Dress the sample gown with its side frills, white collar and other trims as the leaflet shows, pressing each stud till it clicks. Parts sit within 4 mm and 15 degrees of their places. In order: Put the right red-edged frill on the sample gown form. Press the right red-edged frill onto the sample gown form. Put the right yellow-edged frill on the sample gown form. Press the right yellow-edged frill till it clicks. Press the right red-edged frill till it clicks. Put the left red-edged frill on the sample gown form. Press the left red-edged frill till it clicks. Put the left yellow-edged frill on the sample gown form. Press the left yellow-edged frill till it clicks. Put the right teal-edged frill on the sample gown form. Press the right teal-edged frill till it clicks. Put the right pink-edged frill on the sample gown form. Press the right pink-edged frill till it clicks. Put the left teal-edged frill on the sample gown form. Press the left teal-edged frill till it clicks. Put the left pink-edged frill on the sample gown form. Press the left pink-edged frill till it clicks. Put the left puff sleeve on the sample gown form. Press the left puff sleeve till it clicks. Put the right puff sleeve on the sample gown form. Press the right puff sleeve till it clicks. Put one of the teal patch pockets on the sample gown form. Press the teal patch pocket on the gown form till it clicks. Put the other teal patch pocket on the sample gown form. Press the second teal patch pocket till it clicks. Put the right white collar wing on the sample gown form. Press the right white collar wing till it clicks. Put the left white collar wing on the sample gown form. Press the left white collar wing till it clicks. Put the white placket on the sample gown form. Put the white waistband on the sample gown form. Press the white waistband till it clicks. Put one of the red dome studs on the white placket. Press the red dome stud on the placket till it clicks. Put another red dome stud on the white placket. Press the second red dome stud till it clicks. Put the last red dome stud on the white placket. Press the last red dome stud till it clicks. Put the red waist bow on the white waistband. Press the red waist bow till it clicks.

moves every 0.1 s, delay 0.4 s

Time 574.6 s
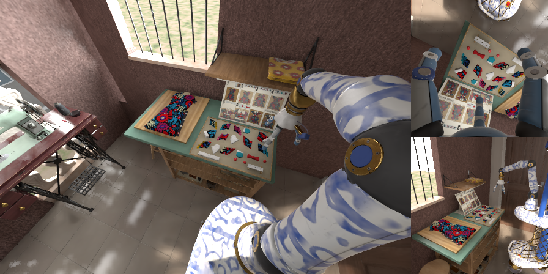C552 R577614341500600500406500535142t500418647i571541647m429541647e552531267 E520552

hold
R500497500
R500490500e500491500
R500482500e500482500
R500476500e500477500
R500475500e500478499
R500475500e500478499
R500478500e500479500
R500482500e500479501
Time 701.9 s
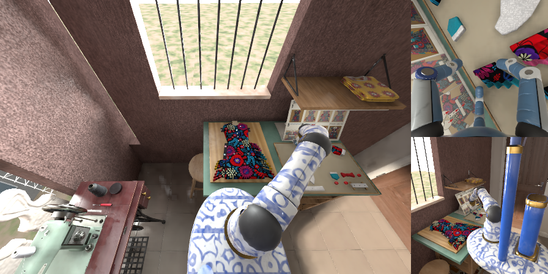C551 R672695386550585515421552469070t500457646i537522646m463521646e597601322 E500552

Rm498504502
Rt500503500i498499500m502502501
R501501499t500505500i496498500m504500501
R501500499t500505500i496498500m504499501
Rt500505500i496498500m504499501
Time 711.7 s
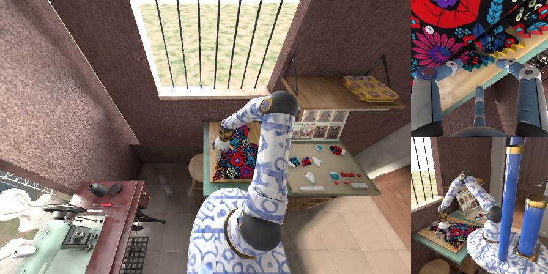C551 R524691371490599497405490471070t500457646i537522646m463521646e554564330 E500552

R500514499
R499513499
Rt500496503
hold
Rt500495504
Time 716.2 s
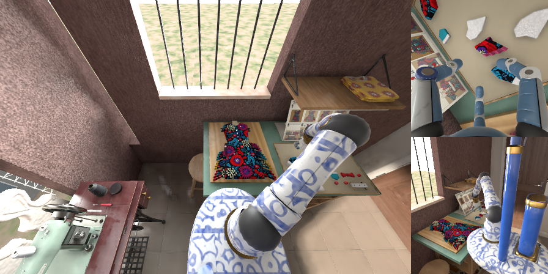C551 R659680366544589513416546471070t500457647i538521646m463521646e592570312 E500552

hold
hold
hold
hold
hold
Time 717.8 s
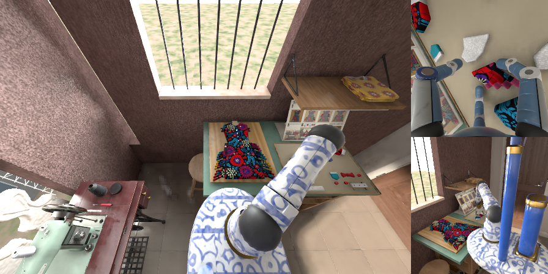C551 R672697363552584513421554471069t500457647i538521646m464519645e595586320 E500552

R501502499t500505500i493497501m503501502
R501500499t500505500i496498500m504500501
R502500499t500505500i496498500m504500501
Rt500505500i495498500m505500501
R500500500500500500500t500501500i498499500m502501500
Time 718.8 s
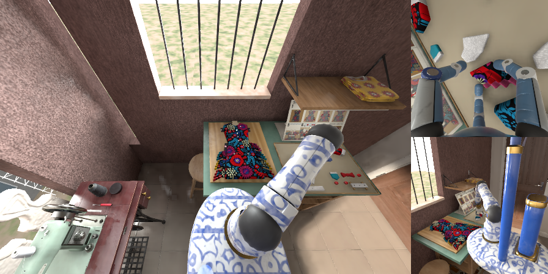C551 R672697363552584513421554471058t500464647i533518647m467517647e595586320 E500552

R500487500m503500500
R500488500
R500493500
hold
hold
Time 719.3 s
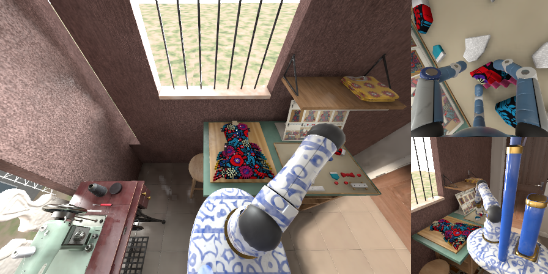C551 R672695363552584513421554471057t500465646i533518647m467517646e595585319 E500552

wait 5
R496494501
R490486502
R480473504
R473463506499500500500
R467454507
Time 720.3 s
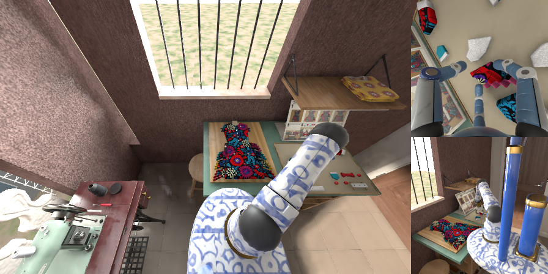C551 R672692363552584513421554471057t500465646i533518647m467517646e595583318 E500552

R464451507
R462449508499501501500
R462449508498501501500
R462450508
R460453508
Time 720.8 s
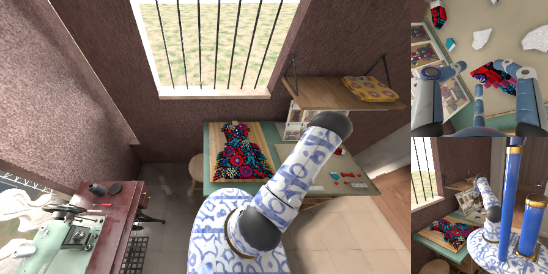C551 R661678365553584513421554471057t500465646i533518647m467517646e586569317 E500552

R456459509
R451465510498501500500
R446472512
R442478512
R440482512499501501500
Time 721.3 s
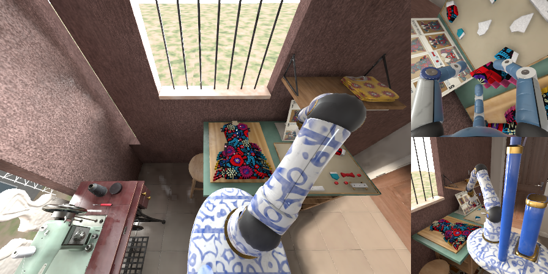C551 R641652370553584512421554471057t500465646i533518647m467517646e571550309 E500552

R440486512e481494498
R439492513498501501500
R439500512
R439506513
R438510513
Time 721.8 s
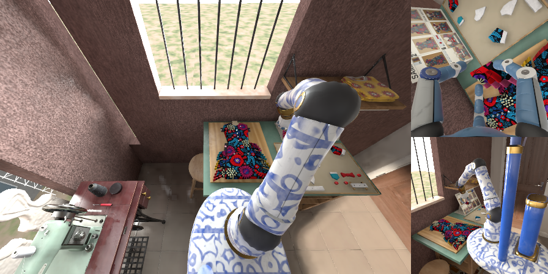C551 R614638375553584510421553471057t500465646i533518647m467517646e557542305 E500552

R438512513499501500500
R439512512
R438512512499501501500
R440513512
R447519511499500500500
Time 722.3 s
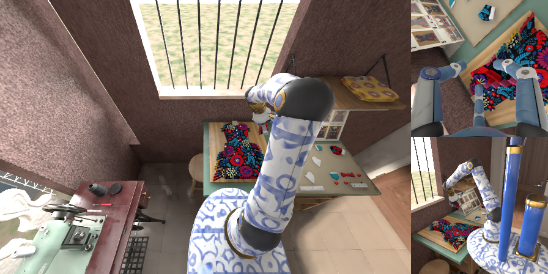C551 R582638382553585509420553471057t500465646i533518647m467517646e547542308 E500552

R455528509499500500500
R466541507
R476552505499500501500
R483557503
R485560502
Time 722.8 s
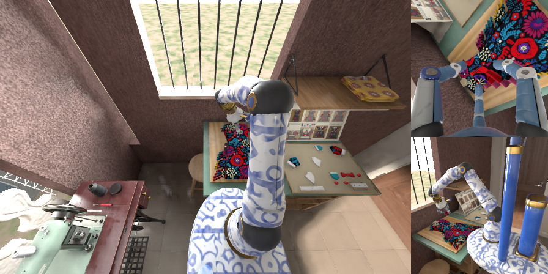C551 R551645389553585506420552472057t500465646i533518647m467517646e536549318 E500552

R487557502
R488552502500500501500
R491538502
R495524501
R498510500501500500500
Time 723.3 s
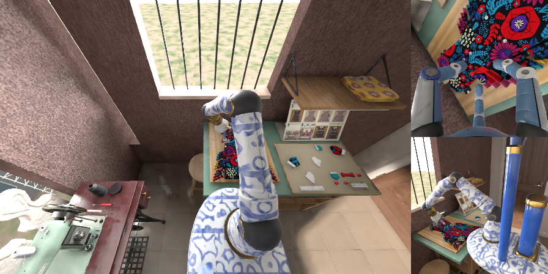C551 R539668391553585505419552471057t500465646i533518647m467517646e527565332 E500552

hold
R500500500
hold
hold
hold
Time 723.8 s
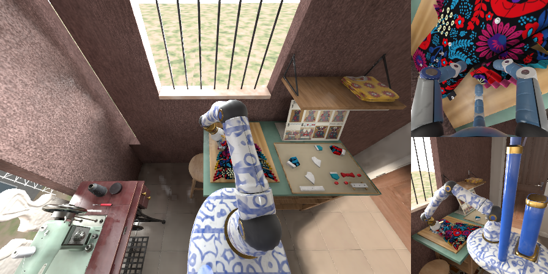C551 R534689392553585504419552471057t500465646i533518647m467517646e523577338 E500552

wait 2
R503504499500502500500
R505508499500503501500
R505509500500503501500
R503507500500502500500
R502504500
R501502500
hold
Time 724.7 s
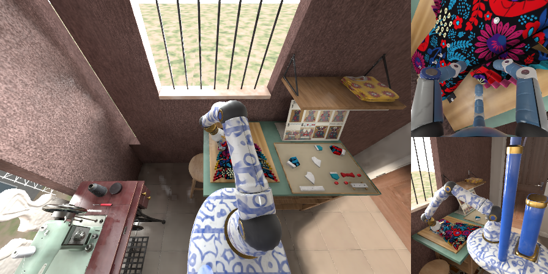C551 R535691392552585503418551473057t500465646i533518647m467517646e523578339 E500552

hold
hold
Rt500499500
Rt500498501i499500500m501501500
R499500500t500495501i502502500m498502500
Rt500494501i503503500m496504500
Rt500495500i503503500
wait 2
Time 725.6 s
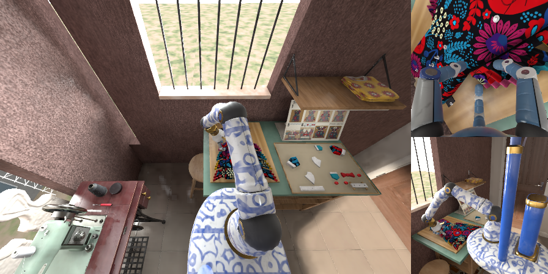C551 R536693392552585502418551475058t500464646i533518647m467518646e524580339 E500552

R500498499i502502500
R500497499i503502500
R500496500i502501500
R500496500
R500494500i500499500
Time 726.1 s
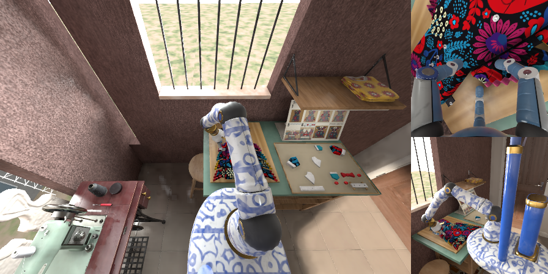C551 R536693392552585502418551475068t500457647i535520647m464521646e523580340 E500552

R500493499499501502500
R497494498499501511500
R493497497498500522500i499500500
R490498495498500530500e555484495
R489498495497500533500
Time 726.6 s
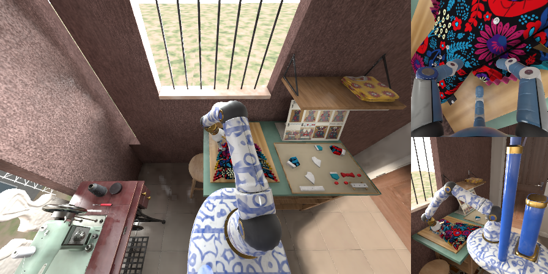C551 R535690392552585502418551475069t500457647i538521647m463521646e524578339 E500552

R490497496498500531500
R491499497498500527500
R494501498499501519500
R497504499499501510500
R499506499500500505500
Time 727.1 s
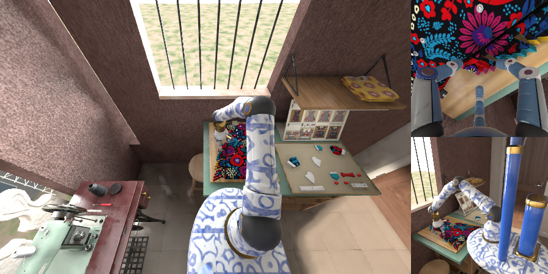C551 R530690390517598499405516474069t500457647i537521647m463521646e543572337 E500552

R500506500500500502500
R501507500
R500508500
R500511500
R499514500
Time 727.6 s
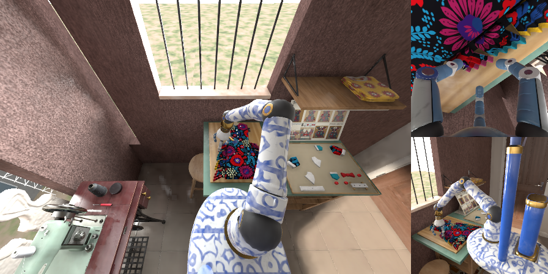C551 R527691389489599498404489474069t500457647i537521647m463521646e559575335 E500552

hold
R498512499t500497502
R498511499t500496503
hold
R498510499t500492503i502501500m497501500
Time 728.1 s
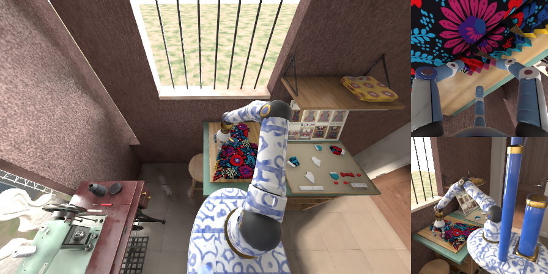C551 R527694389491600498404491475067t500460645i537521647m463521646e558576337 E500552

R499504500499500502500t500488503i504502500m496502500
R500497500t500487503m496502500
R500493500t500487502
R499488499t500491501
R494482498499500503500t500500499
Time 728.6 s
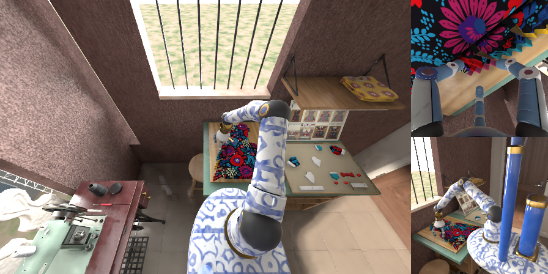C551 R527694389492600499404492475069t500459645i537522647m462522646e557576337 E500552

R491478497499500504500t500504499
R501477495499501503500t500506499
R515477493
R532481492500500499500
R540487492501499498500
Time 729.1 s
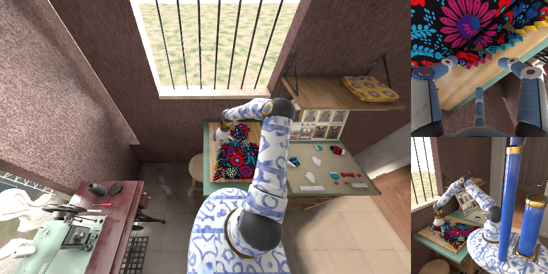C551 R526688388490599498404489475081t500447648i540523647m459523646e558573335 E500552

R534492493501499498500
R523495496
R510498498
R503499500
hold
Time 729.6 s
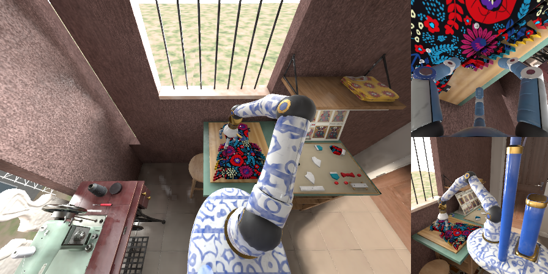C551 R538678385490599499404490475078t500452647i540523647m459523646e565565327 E500552

hold
hold
Re509504499
Re518509498
Re522512498
Re519511498
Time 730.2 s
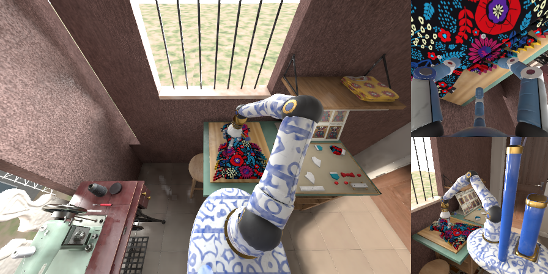C551 R542677384490600499404490475078t500452647i540523647m459523646e567564325 E500552

R500500500
hold
hold
R507500498501499499500
R517502496502499498500
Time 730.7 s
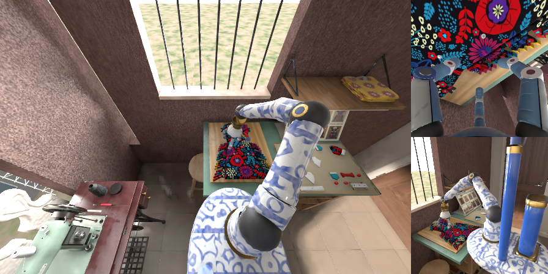C551 R542678384490600498404490475078t500452647i540523647m459523646e575568324 E500552

R532504493502498497500
R545505490503497495500
R555506488504495493500
R560507487505495491500e517494481
R562508487505495491500
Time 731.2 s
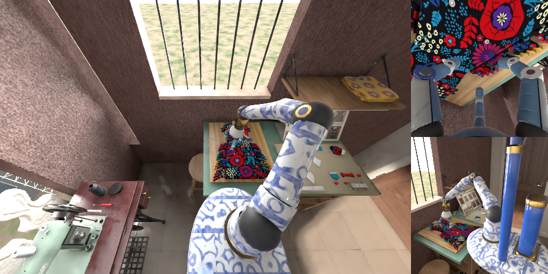C551 R547678383492600500404493474078t500452647i540523647m459523646e576568323 E500552

R562508486504495491500
R561507486504494490500
R560507487504495490500
R562508486504495490500
R562508486504495490500
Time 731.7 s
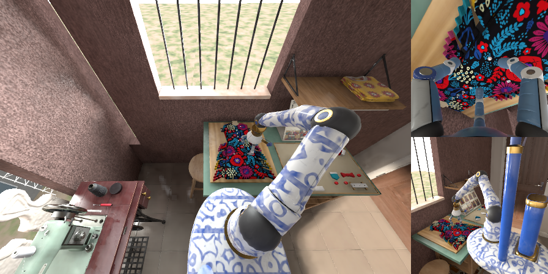C551 R577682376505600507406507465078t500452647i540523647m459523646e585565314 E500552

R562508487504495490500
R561507487504495490500e513506490
R561507487503495490500
R561507487503496491500
R558507488503496492500
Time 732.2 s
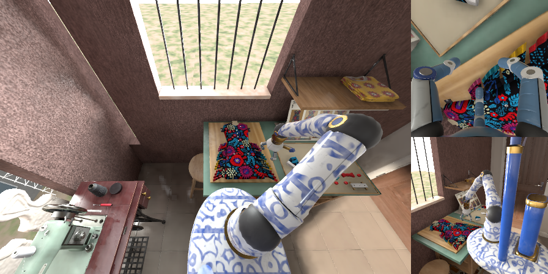C551 R609686369520597515413525457078t500452647i541523647m459523646e591564307 E500552

R553507489503497493500
R539505492502498494500
R525503495501498496500
R511500499
hold
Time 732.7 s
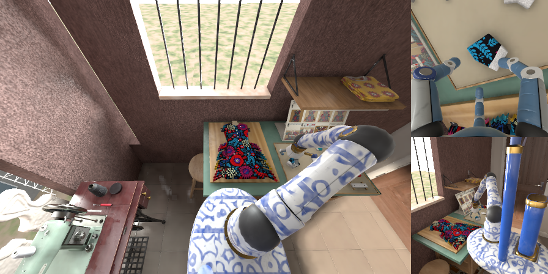C551 R640690362533592522422539452078t500452647i541523647m459523646e599569302 E500552

hold
hold
hold
R501506500
R501511501
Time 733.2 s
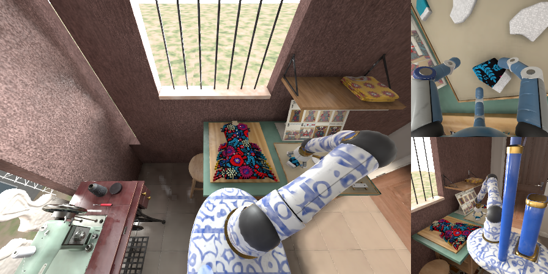C551 R650691360536590524424543451078t500452647i541523647m459523646e602572300 E500552

R501514501e504511504
R501512501
R501508500
hold
hold
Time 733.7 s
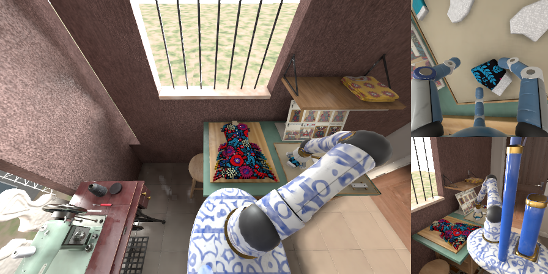C551 R650694361536590524424543451078t500452647i541523647m459523646e602574301 E500552

R500500500
Rt500503500i498499500m502499500
R500501500t500509500i496498500m504498500
Rt500505499
Rt500506499i496498500m504498500
R500500500t500501500i499500500m501500500
Rt500502500i497498500m503498500
